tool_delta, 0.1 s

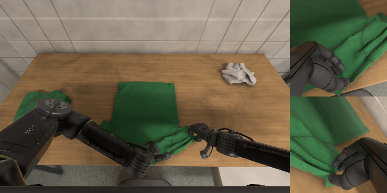R 221 638 218, -1 100 0, -41 0 91, 14, tips 12 25 104, 18 52 105, 3 52 105, -11 52 102, -23 54 92. L 55 634 134, 45 86 -23, 16 -33 -93, 15, tips 13 -24 105, 18 -52 105, 3 -52 106, -11 -52 102, -23 -53 92. Base. Head 0 55. Camera 1474, 0 82 57, 100 0 0

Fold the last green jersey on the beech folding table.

R500497501500500500507t500496500i500505500m500505500r500505500l500505500 L500503502500500500503t500500499i500498500m500497500r500497500l500496500 B500500500
